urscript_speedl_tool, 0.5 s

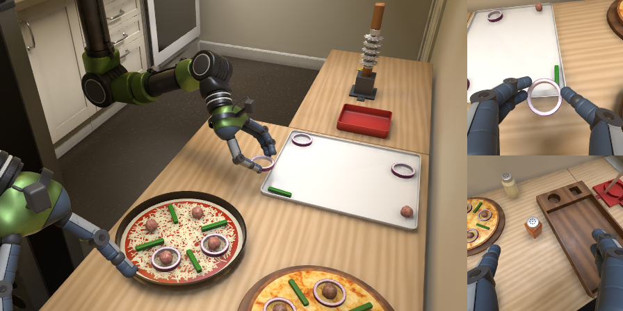R -181 412 308, 44 74 -51, -68 -10 -73, 126, tips 0 -75 146, 12 74 147, -12 74 147. L 68 567 804, 67 70 -26, -47 13 -87, 43, tips 0 31 145, 12 -27 146, -12 -32 147. Base. Camera 1439, 0 57 82, 100 0 0

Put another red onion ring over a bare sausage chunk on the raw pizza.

speedl(in_tool([0.000, 0.000, 0.000, 0.00, 0.00, 0.00]), a=5) # right
rq_move(0) # right
set_thumb([0.000, 0.000, 0.000]) # right
set_index([0.000, 0.000, 0.000]) # right
set_middle([0.000, 0.000, 0.000]) # right
speedl(in_tool([-0.052, 0.215, -0.094, -0.02, 0.01, 0.01]), a=5) # left
rq_move(197) # left
set_thumb([0.000, 0.000, 0.000]) # left
set_index([0.000, 0.000, 0.000]) # left
set_middle([0.000, 0.000, 0.000]) # left
set_base([0.000, 0.000, 0.000])
